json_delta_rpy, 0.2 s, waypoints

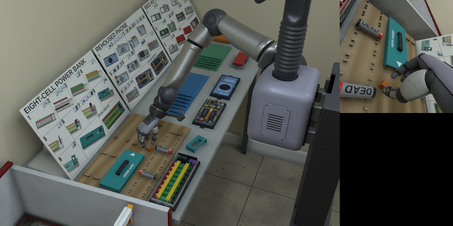R 485 -13 34, 0 0 -100, 51 86 0, 10, tips 12 23 104, 13 55 105, 6 36 63, -8 34 55. Base. Camera -64 1010 1065, 33 -72 -61, -92 -40 -1

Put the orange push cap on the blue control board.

{"arm": {"position": {"x": 0.5, "y": 0.6, "z": -9.2}, "thumb": {"thumb_x": 0.1, "thumb_y": -0.3, "thumb_z": -0.3}, "index": {"index_x": -0.1, "index_y": 0.2, "index_z": 0.0}, "middle": {"middle_x": 0.0, "middle_y": -0.1, "middle_z": 0.0}, "ring": {"ring_x": 0.0, "ring_y": -0.3, "ring_z": -0.2}}}
